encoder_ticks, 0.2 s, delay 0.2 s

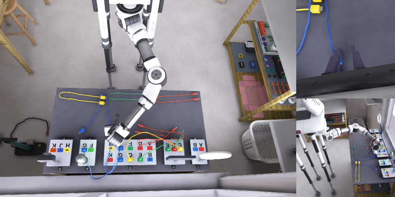R joints -25 87 109 70 -119 -95 -46, 718 -102 816, -57 -5 -82, -8 100 0, 27. Torso joints 670. Base. Camera 1049 -52 1980, -38 13 -92, 8 99 10
1761,3033,3293,2844,691,972,1524,27,670,0,0,2048

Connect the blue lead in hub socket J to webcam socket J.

1794,3025,3281,2817,694,971,1514,27,670,0,0,2048
